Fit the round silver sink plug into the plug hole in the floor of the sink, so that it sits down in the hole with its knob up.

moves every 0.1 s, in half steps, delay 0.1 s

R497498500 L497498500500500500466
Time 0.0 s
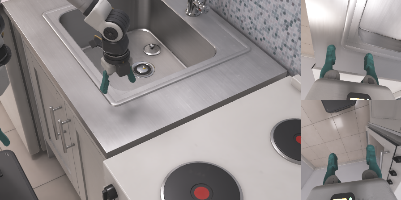C545 R410722430501600500585500552072e344634455 L485722488500600500585500552072e418632506

L499498514497494497500
L498500535493484495500
L500504568488472492500
R497498503 L500506594485466489500
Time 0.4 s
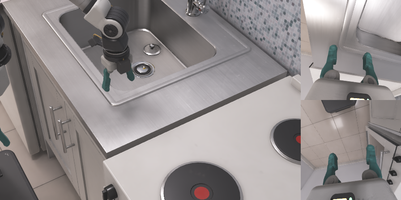C545 R410722430501600500585500552072e344634455 L485723492502600498582500558053e417631507

L503508610487464487500
L502510615488464486500
L505514615488462486500
L508518616489462483500
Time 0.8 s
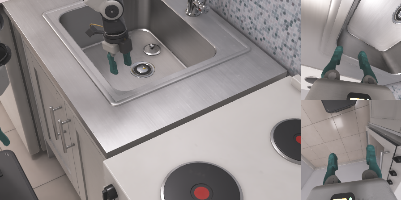C545 R409722430501600500585500552072e344634455 L486725513512599490566500575038e415630513

L511522616489462483500
L511526616490462482500
L512530615492462484500
L515534612493464482500
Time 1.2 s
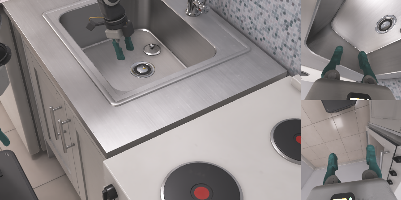C545 R410722430501600500585500552072e344634455 L488730535525596487545500589038e417631520

L519538610496466483500
L522542607497472484500
L522546607498480488500
L522548604
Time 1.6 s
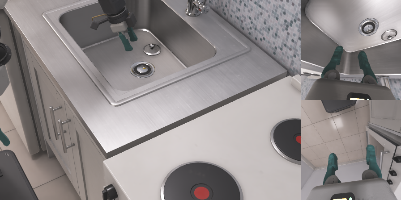C545 R409722430501600500585500552072e344634455 L492738556536593490525500597038e423635529

L522550604
L521548603
L522550601
L524552597
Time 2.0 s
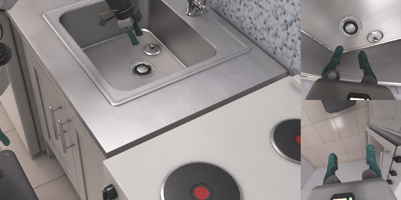C545 R409722430501600500585500552072e344634455 L497747576538592491523500597038e432645540

L524554584
L524554569
L520546546
L515536524
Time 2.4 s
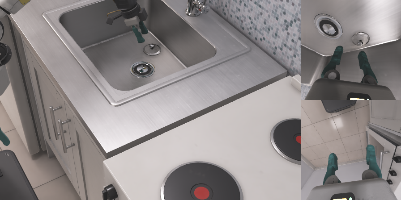C545 R409722430501600500585500552072e344634455 L501758591538592491523500597038e438660551

L512522508
L507516502
L506506501
hold
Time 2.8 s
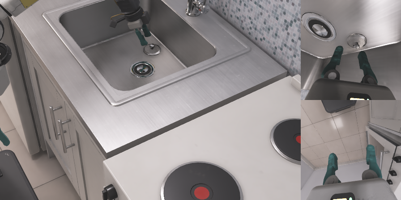C545 R409722430501600500585500552072e344634455 L503763594538592491523500597038e440667553

hold
L499498498
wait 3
L497496500
hold
L496496498
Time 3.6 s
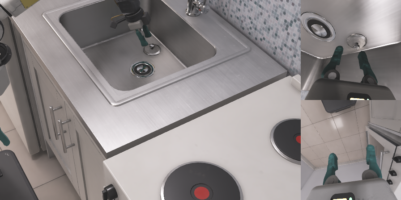C545 R409722430501600500585500552072e344634455 L504763594538592491523500597038e440667554

hold
hold
hold
L506510508
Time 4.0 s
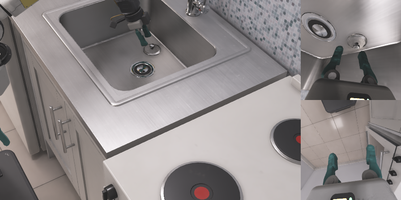C545 R409722430501600500585500552072e344634455 L504763593538592491523500597038e440667553

L514524514
L521536519
L521538516
L516534510
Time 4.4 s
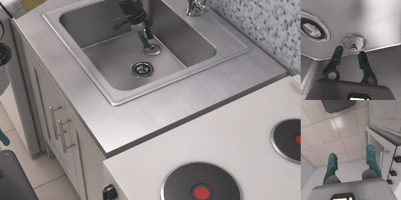C545 R409722430501600500585500552072e344634455 L507768596538592491523500597038e441673555

L511526504
L506514501
L502504499
hold
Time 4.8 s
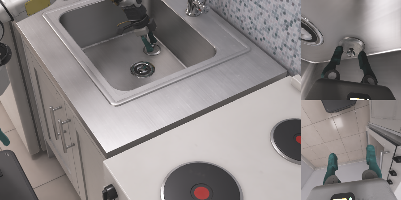C545 R409722430501600500585500552072e344634455 L509773597538592491523500597038e443680556

L499498498500500500462
hold
hold
hold
hold
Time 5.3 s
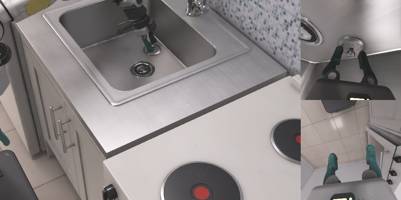C545 R409722430501600500585500552072e344634455 L509773597538592491523500597034e443681556

hold
hold
hold
L496474495
L494454487
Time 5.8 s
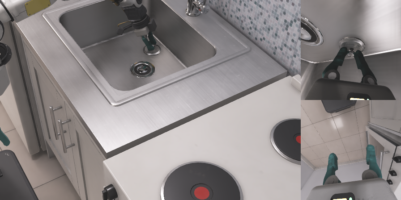C545 R409722430501600500585500552072e344634455 L509773597538592491523500597019e443681556

L485446458
L476458424
L469474401
L468490396
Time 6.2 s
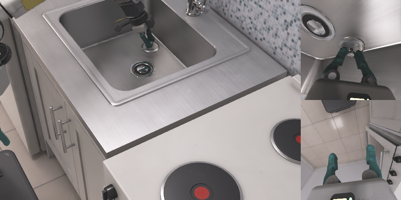C545 R409722430501600500585500552072e344634455 L507765590539592491523499597019e441668552

L470504405
L476516421
L483524449
L490528472
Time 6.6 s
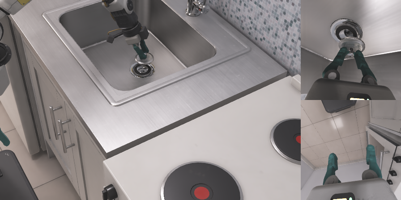C545 R409722430501600500585500552072e344634455 L502765572538592491523500597019e439658547

L494520492
hold
L497500500
hold
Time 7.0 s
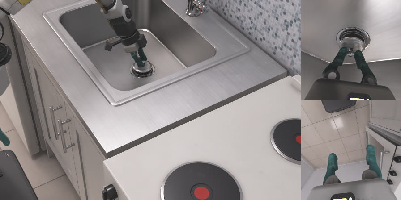C545 R410722430501600500585500552072e344634455 L501769569538592491523500597019e439660548

hold
L498506501
L497514503
L497518503
L498514501
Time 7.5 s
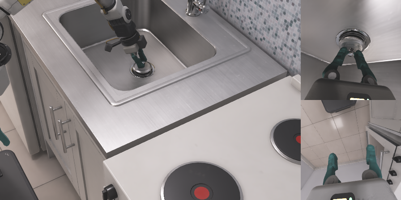C545 R409722430501600500585500552072e344634455 L500771569538592491523500597019e440661548

L500512500
L500510500
hold
hold
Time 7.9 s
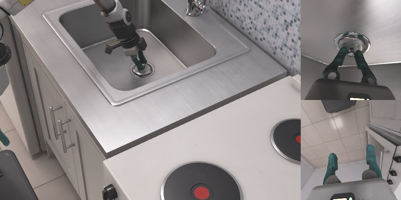C545 R409722430501600500585499552072e344634455 L501773569538592491523500597019e440663549

hold
L499504498
L497500500
L497498500
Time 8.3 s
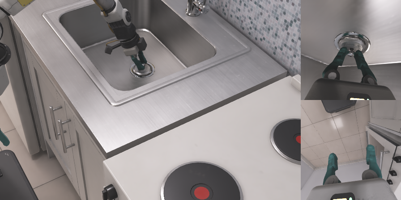C545 R409722430501600500585500552072e344634455 L501773569538592491523500597019e440663549

L497496500
hold
hold
hold
L497498500500500500510
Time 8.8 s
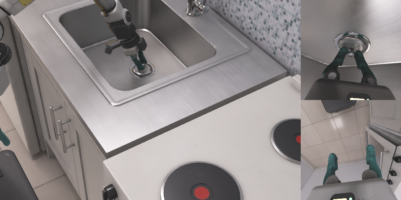C545 R410722430501600500585500552072e344634455 L501773569538592491523500597019e440662549

L497498500500500500522
hold
hold
hold
L497496500
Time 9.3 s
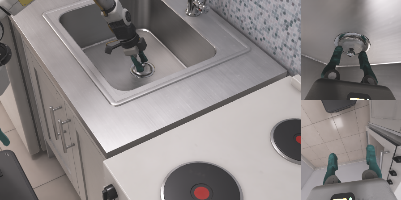C545 R409722430501600500585500552072e344634455 L500773569538592491523500597041e440662549

L491478502
L481456503500500500532
L469428497
L460412486
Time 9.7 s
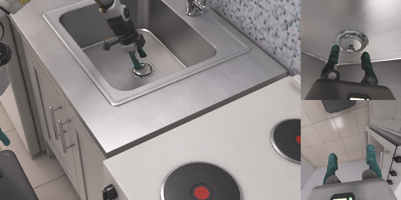C545 R410722430501600500585500552072e344634455 L499768570538592491523500597067e438659549

L455408475e457422455
L456414463
L461426462
L469442469
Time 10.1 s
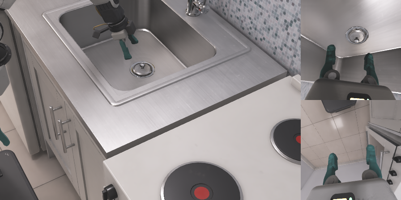C545 R409722430501600500585500552072e344634455 L491751565539592491523499597072e430645541

L482466481
L491484492
hold
hold
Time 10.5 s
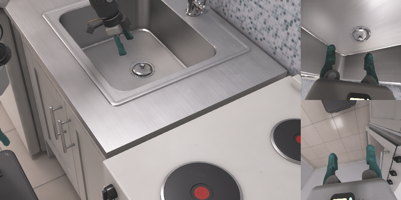C545 R409722430501600500585500552072e344634455 L488745562538592491523500597072e425639537

hold
hold
hold
hold
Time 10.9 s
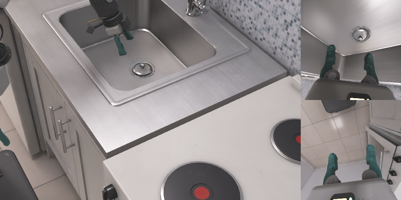C545 R409722430501600500585500552072e344634455 L488745562538592491523500597072e425639537

hold
hold
hold
hold
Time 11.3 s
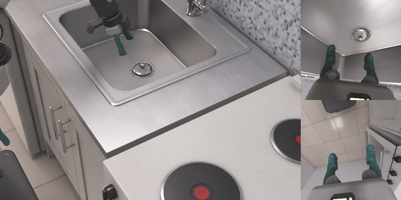C545 R409722430501600500585500552072e344634455 L488745562538592491523500597072e425639537

done
